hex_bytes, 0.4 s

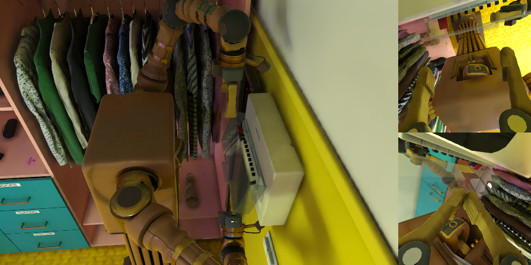R 103 714 536, 3 -65 76, 7 76 65, 0. L 79 478 645, 0 100 0, 7 0 -100, 100. Camera 2039, 0 68 73, 100 0 0

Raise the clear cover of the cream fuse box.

68266392A96B6335F6FF6800800800800800800000
